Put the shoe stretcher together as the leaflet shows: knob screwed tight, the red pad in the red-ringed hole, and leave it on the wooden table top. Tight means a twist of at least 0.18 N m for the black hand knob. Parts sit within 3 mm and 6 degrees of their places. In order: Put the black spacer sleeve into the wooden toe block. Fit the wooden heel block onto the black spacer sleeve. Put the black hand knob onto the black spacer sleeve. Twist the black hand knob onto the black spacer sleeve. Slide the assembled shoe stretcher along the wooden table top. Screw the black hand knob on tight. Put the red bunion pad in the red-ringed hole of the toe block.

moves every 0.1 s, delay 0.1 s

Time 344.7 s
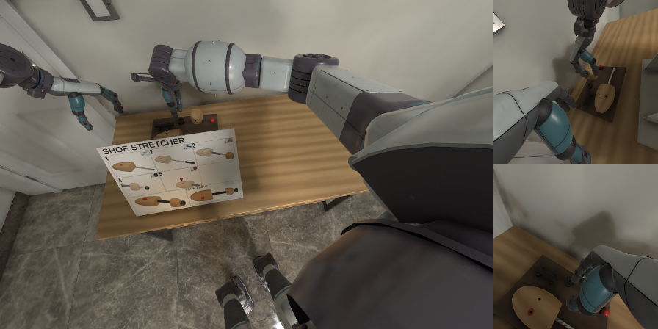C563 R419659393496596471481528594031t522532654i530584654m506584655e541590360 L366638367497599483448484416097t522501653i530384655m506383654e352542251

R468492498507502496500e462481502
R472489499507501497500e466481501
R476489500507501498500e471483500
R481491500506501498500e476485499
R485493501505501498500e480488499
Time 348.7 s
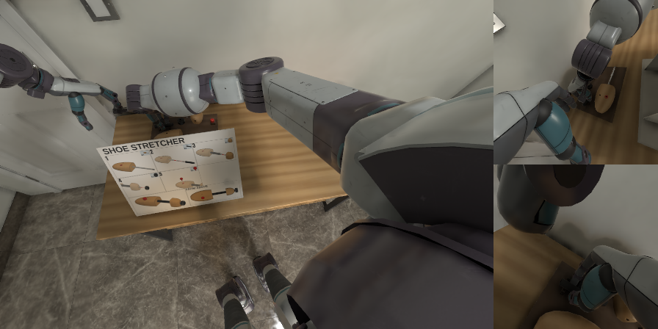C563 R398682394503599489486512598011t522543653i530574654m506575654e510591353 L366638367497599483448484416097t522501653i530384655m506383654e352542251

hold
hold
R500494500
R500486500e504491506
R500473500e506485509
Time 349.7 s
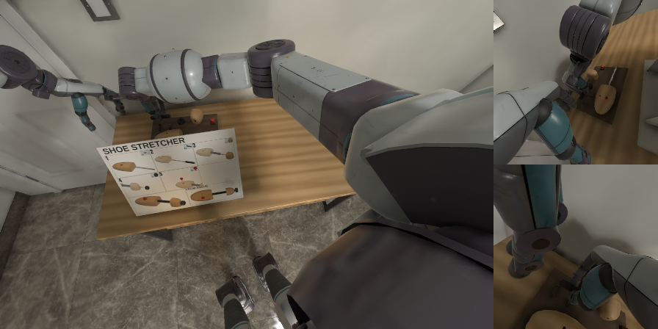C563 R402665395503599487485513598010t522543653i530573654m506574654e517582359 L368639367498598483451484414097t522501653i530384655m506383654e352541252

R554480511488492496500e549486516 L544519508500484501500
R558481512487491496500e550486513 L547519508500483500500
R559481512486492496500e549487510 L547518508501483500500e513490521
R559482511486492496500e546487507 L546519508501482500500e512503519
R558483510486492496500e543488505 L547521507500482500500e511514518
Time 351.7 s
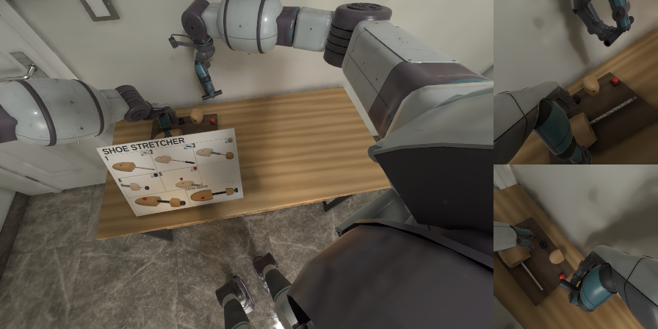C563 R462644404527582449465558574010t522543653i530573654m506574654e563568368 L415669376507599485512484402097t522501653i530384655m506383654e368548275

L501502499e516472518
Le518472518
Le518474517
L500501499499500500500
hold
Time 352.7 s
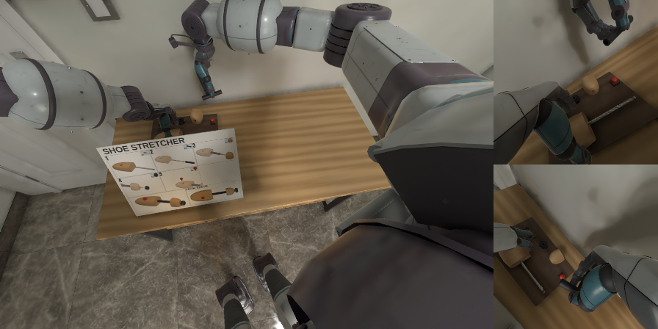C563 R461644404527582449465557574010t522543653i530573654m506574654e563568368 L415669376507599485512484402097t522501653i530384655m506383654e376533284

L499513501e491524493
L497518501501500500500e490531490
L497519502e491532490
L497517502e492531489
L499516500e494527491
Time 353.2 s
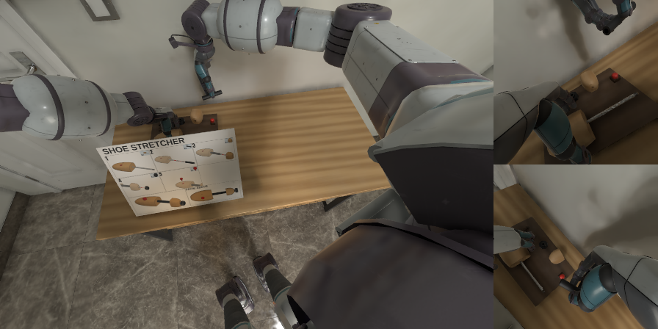C563 R461644404526582449465557574010t522543653i530573654m506574654e563568368 L414676377507599485512485402097t522501653i530384655m506383654e373544281

L499511500t500498500m500502500e496520492
L499506501t500494500i500504500m500505500e497515493
L500505500t500491500i500508500m500508500e497513494
Lt500490500i500510500m500510500e497509497
L500501501t499489500i500510500m500511500
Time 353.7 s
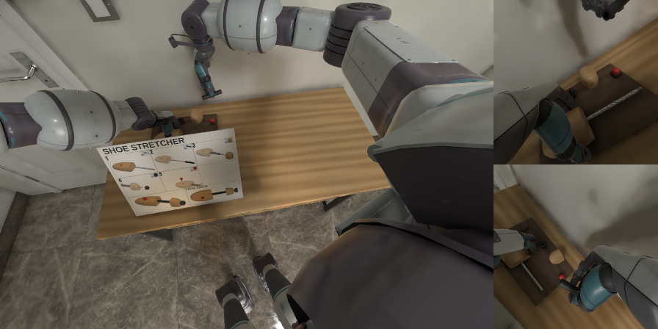C563 R461644404527582449465557574010t522543653i530573654m506574654e562568368 L414682377507599485512484402087t522495653i530388655m506388654e371555278

Rt502514496i499490496m500496499 Lt499489500i500510500m500507500
L500500500t499500500i500499500m499500500
Lt501485500i500506500m500504500
Lt502470497i500516499m500509499
Lt503460493i500524497m501514498
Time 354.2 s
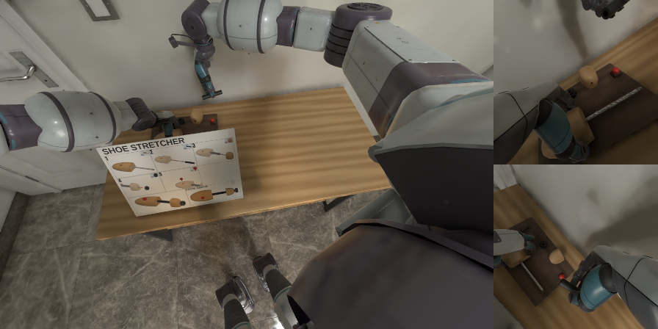C563 R462644403527582449465557574010t522542653i529573654m505574654e563568368 L414681377507599485512485402076t521490653i530395655m505392655e371555277

hold
Lt502460492i499526496m500516497
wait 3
L499496500
L499490500
R500500500 L499480501501499500500e496485497
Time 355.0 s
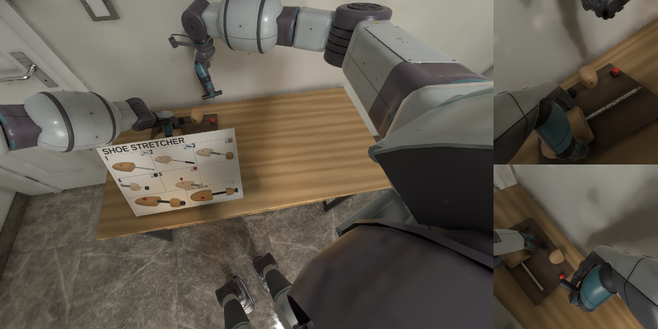C563 R462644403527582449465557574010t522542653i529573654m505574654e563568368 L414681377507599485512484402073t522488653i530396655m505393654e371555277

R500501500 L499471501
R501505499 L496464502500495500500
R502510498500501500500 L491463503499491500500e493478494
R502515498500503501500 L486461506499487500500e494477494
R502517499500503501500 L482461508500484500500e494477495
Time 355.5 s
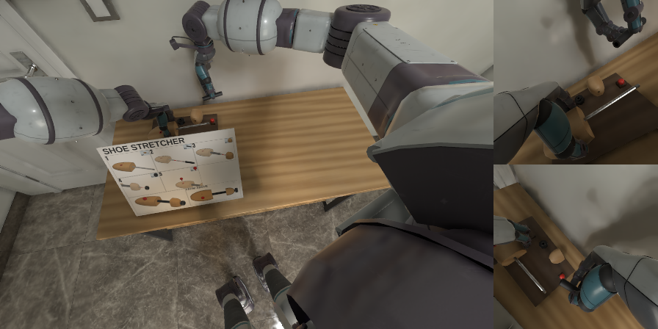C563 R462646403526582449465558574010t522542653i529573654m505574654e562569368 L412668378508599487518485403072t522487653i530396655m505394654e367546275

R499516498500503500500 L485468507500486500500e496482496
R495513496500502500500 L489479505499490500500e498489498
R492505497 L493487503499494500500e500493499
R493502497 Le500496500
hold
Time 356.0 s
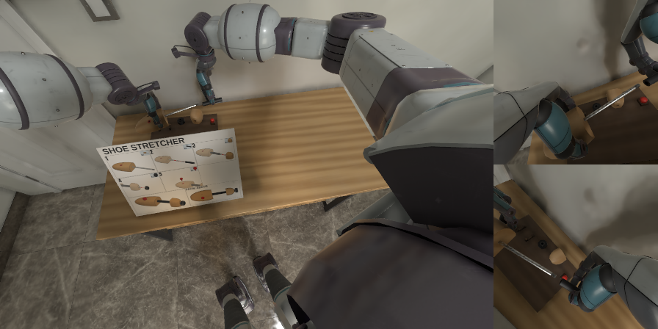C563 R460652402523582448467557575010t522542653i529573654m505574654e562572367 L406653381512599489538485409072t522487653i530396655m505394654e366539273

hold
hold
hold
hold
L500499500
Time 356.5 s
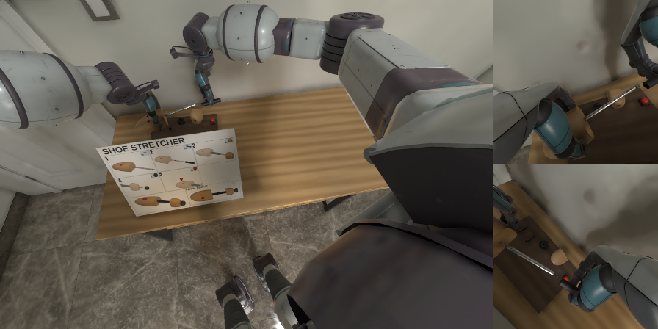C563 R459652402523582448467557575010t522542653i529573654m505574654e561572367 L406653381512599488538485409072t522487653i530396655m505394654e366538273

R499499500
R498498501501499499500
R497497501501499498500
R496497501501498497500
R495497501501498497500
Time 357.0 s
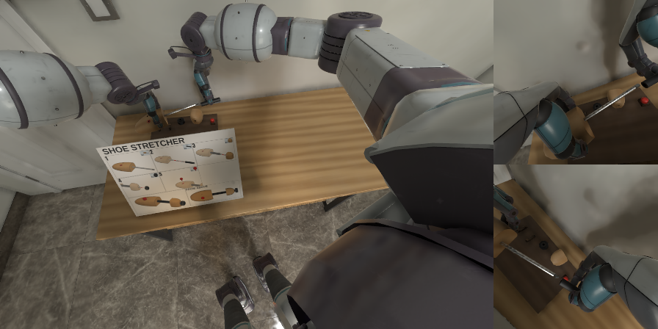C563 R459652402525582449468557575010t522542653i529573654m505574654e560572367 L406653381512599488538485409072t522487653i530396655m505394654e366538273

R495496501501498498500
R495496501501498498500
R496497500
R495499499
R495500498500500499500
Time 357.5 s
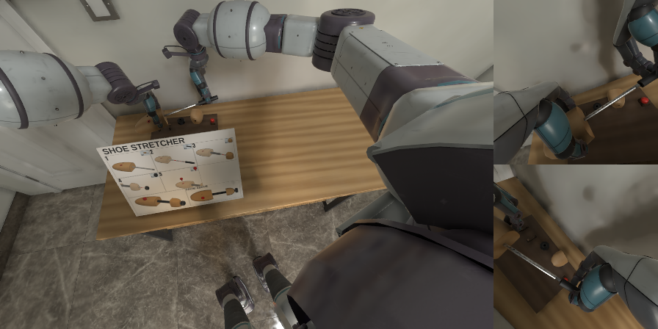C563 R456650402530582451467557575010t522542653i529573654m505574654e556571367 L406653381512599488538485409072t522487653i530396655m505394654e366538273

R495500498
R495500497
R495500497
R495500497
R495500498
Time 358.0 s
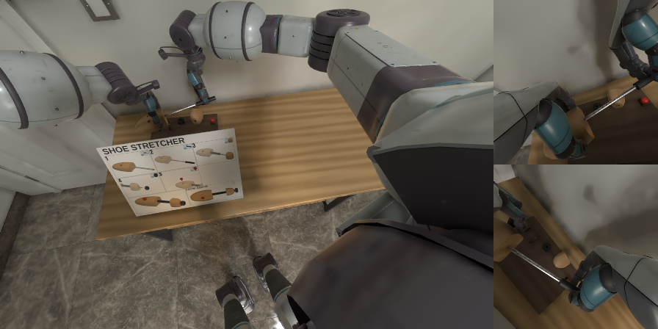C563 R454650401530581451468558575010t522542653i529573654m505574654e553571367 L406653381512599488538485409072t522487653i530396655m505394654e366538273

R495501498
R495501497
R495500497
hold
hold
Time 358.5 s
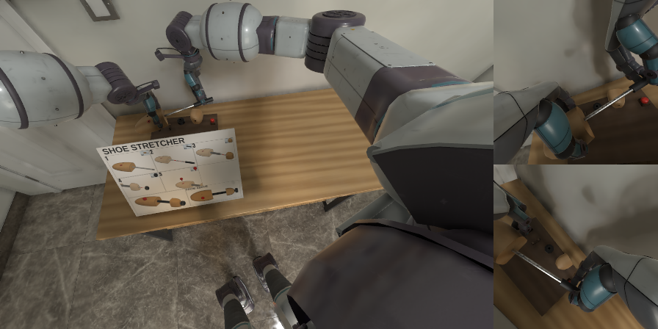C563 R451650400530581451468558575010t522542653i529573654m505574654e551572367 L406653381512599488538485409072t522487653i530396655m505394654e366538273

R500500500
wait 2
R495500497
R489501495
R481501491e484499500
R476502490e480499499
R473501489e478500498
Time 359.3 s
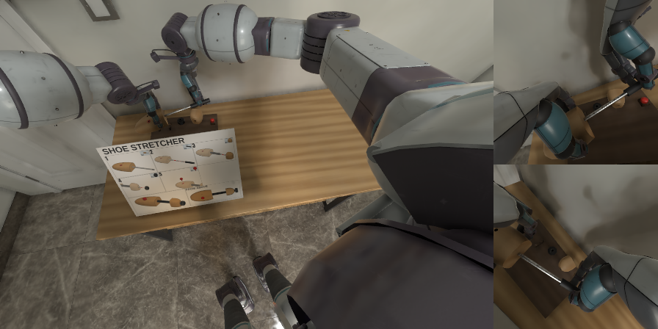C563 R447651398530581450468558575010t522542653i529573654m505574654e547572367 L406653381512599488538485409072t522487653i530396655m505394654e366538273

R474502488
R474502488
R474502488
R474502488
R474502488
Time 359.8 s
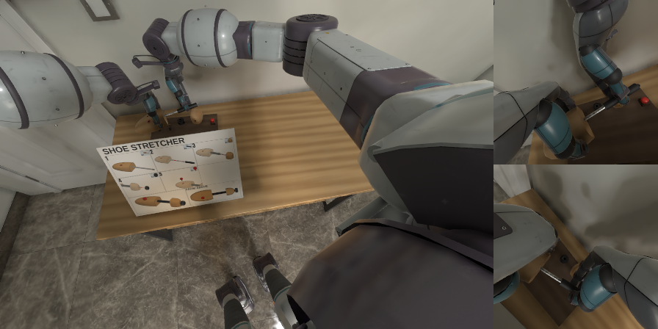C563 R434652392530581450468558575010t522542653i529573654m505574654e535573366 L406654381512599488538485409072t522487653i529396655m505394654e366538273

R476502490
R479501491e482499497
R487501494
R493500497t501511497i500492498m500497499
R498500499t500504499i500497499m500499500
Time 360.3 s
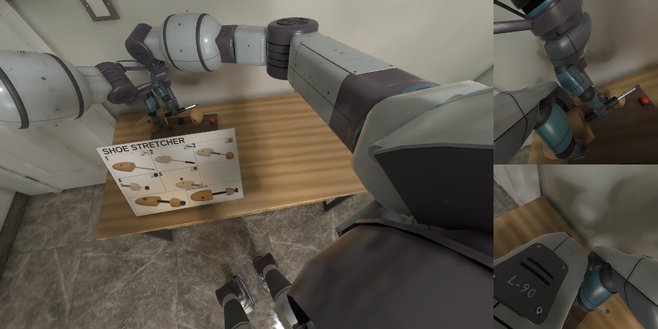C563 R423653387531581451468558575010t522542653i529573654m505574654e525574364 L406653381512599488538485409072t522487653i529396655m505394654e366538273

Rt500499500i500501500m500501500
hold
Rt500499500i500501500m500501500
Ri500501500m500501500
Rt500497500i500503500m500503500
Rt501493500i500507500m500507500
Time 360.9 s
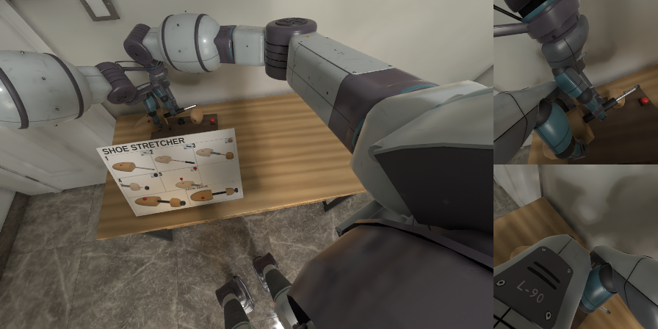C563 R422653387530582451468557575015t521540653i529575654m505575655e525574364 L406653381512599488538485409072t522487653i529396655m505394654e366538273

Rt500492500i500507500m500508500
Rt500495500
hold
Ri500501500
hold
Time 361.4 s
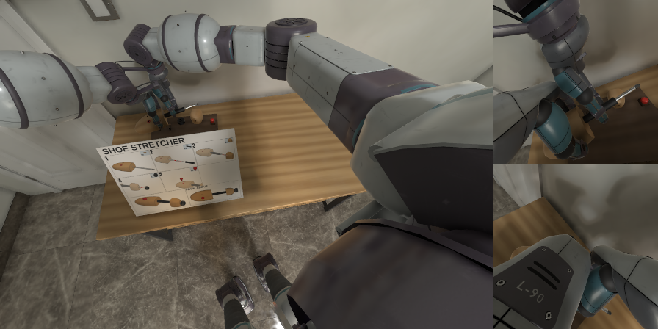C563 R422653387530582451468557575030t521532653i529583654m505584655e525574364 L406653381512599488538485409072t522487653i529396655m505394654e366538273

hold
hold
R498495503t500496500i500504500m500503500
R496489506t500498500i500502500m500502500
R495483511502503500500t500495500i500505500m500505500 L499499499
R496483513503507499500t500493500i500507500m501507500 L499500496
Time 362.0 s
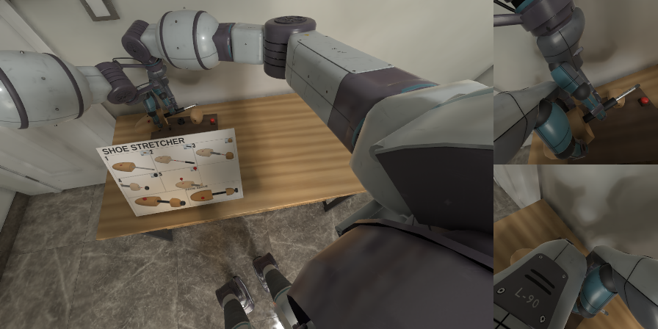C563 R421650389530582451468557575035t521530653i529586654m505586655e524573364 L406653381512599488538485409072t522487653i529396655m505394654e366538273

R501488513506515499500t500490500i500510500m501509500 L498501493500499501500
R505496510509521498500t500489500i500511500m500510500 L497501490500498501500
R510503509511526497500t500489500i500511500m500511500e508497502 L496501488500497501500
R510506507512527497500t500490500i500509500m500510500e505498501 L495500487500497501500
R511507507513528497500e504500501 L495500487500497501500
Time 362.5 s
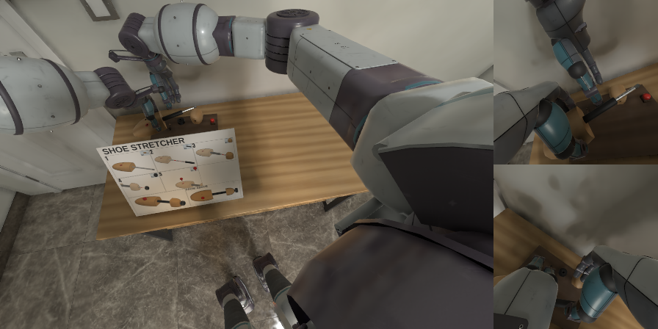C563 R422647395517588455497546589065t521515653i530601654m506601655e525570365 L404654376511599489541485410072t522487653i529396655m505394654e364539270

R511509506513529497500 L495502487
R511508506512529496500 L495502487500498501500
R510507506512529496500 L495501487500497501500m501514498e494498492
R510508505512529496500 L495501487500497501500e495497492
R511509505513529496500 L495502486500497501500e495499492
